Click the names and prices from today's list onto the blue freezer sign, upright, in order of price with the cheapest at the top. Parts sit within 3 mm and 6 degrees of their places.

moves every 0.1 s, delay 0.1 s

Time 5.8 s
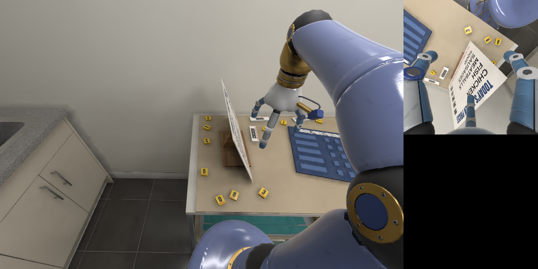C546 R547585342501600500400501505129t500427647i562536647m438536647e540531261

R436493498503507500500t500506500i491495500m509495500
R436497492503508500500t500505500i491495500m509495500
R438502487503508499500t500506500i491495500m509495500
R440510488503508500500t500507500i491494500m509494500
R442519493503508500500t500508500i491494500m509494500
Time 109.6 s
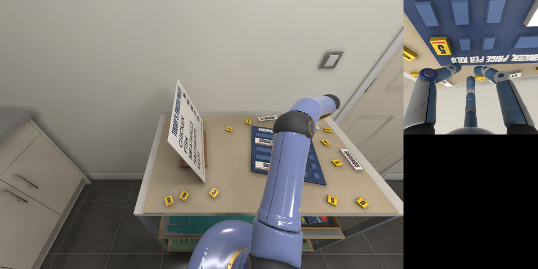C546 R623650409510591540429478567023t500471647i513508647m488507647e559575331

R448502531502503499500t500503500i498499500m501499500
R447503530502503499500t500508500i499499500
R448504530502503499500t500511500
R448504530503503499500t500513500e467511509
R447504531503502499500t500502499i496498498m504498498
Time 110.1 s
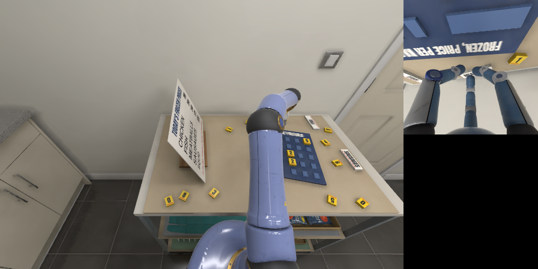C546 R596651425514589543432477570013t500482647i511506647m489506647e541575334

R447504531503502499500t500502500i500501500m500500499
R448504530502502499500t500503500i501500500m500501500
R449503529502502499500t500504500
R458501524
R470500517502501500500
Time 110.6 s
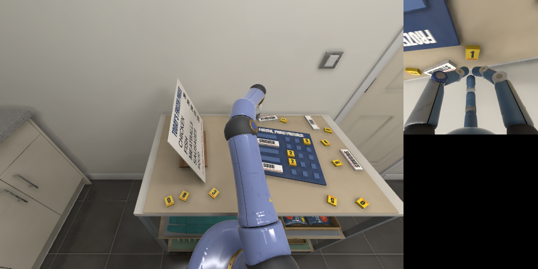C546 R569653441517588545435476572008t500488647i510506646m490506646e527585338

R485500509
hold
hold
hold
R500499500 B500497500
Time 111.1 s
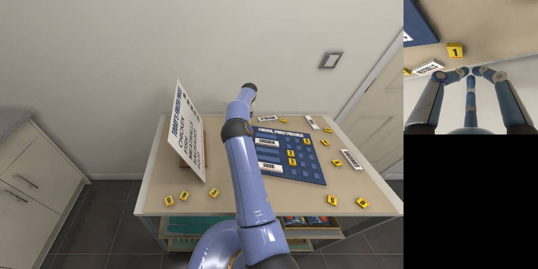C546 R563653444518587546435475572008t500488646i511506646m490506646e524588339

B500489500
B500478500
B500467500
B500458501
B501450501
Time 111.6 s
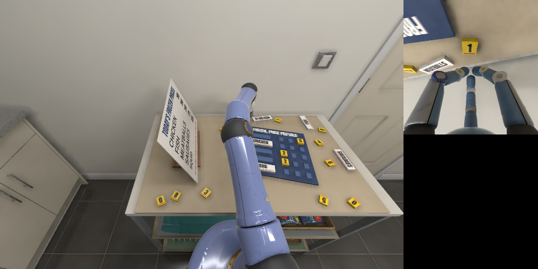C546 R563653445518587546435475572008t500488646i511506646m490506646e522588339

B501444501
B500440500
B500440500
B501441501
B501445501
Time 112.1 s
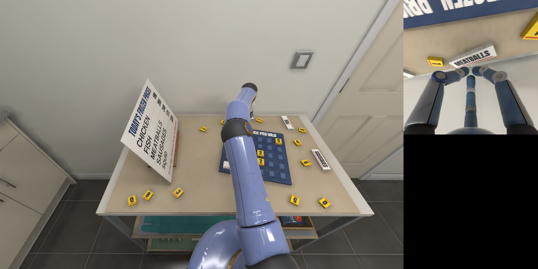C546 R563653445518587547435475572008t500488646i511506646m490506646e521588339

B500452500
B500460500
B500471500
B500482500
hold
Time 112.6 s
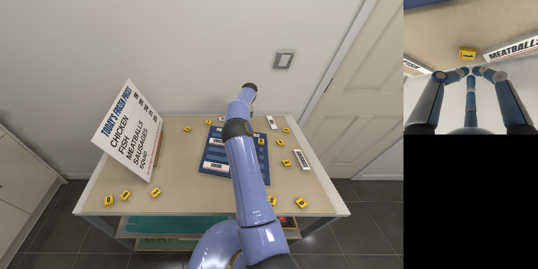C546 R563653444517587546435475572008t500488646i511506646m490506646e523588339

hold
hold
hold
R501510501
R500519502
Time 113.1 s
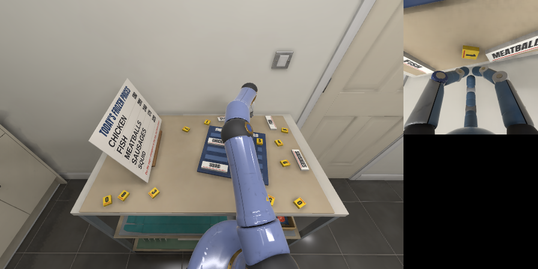C546 R563653445518587547435475572008t500488646i511506646m490506646e524588339

R500517502
R500510501
R500507500
R500507500
R500506500
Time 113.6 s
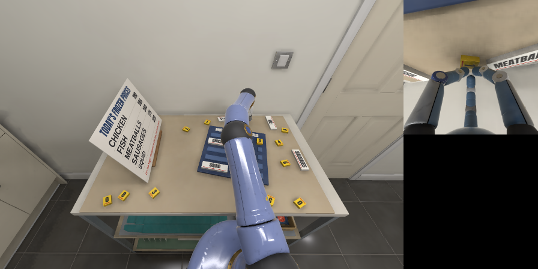C546 R563660445518587546435475572008t500488646i511506646m490506646e525592340

R500505499
R502503496
R504503493
R508502487t500497502
R511502481i502499501
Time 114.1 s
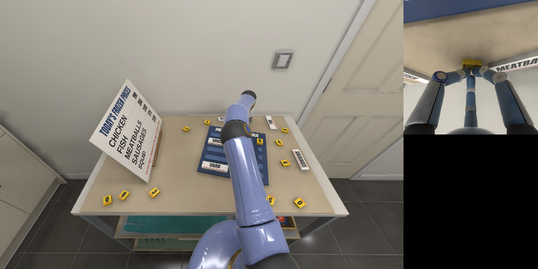C546 R564662443518587547435474572005t500491645i509507646m490506646e524591340

R513502478t500495503
R513502479t500494503
R511502482
R508502487t500493503i503499501
R504502492
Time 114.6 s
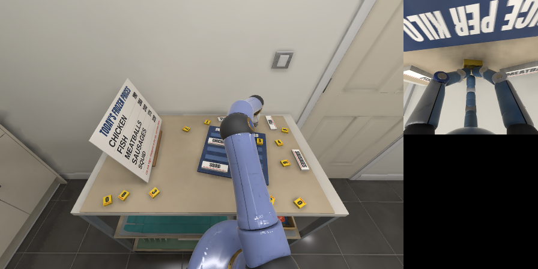C546 R570661433517586547435474571005t500491645i509506646m490506646e523581336

Rt500492503i503499501
Ri503499502
R501503500t500492503
R501502500i503500502
R501496500t500493503e497501500
R501488500499501500500t500490503i505503501m497501500
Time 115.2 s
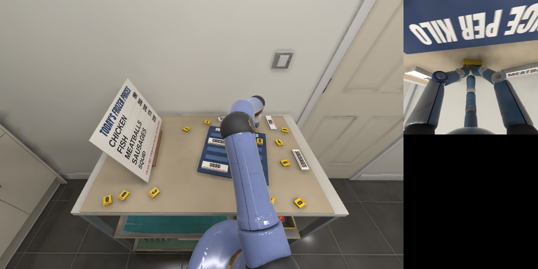C546 R570661432518587547435475572007t500488646i510505647m490506646e523579335

R501483501496504502500t500487501i508505500m492504500
R501483503493508504500t500490499i510507499m488507500
R501491507491511505500t500490498i513509499m485508500
R501497509491512504500t500493498m488507500
R502503506493509503500
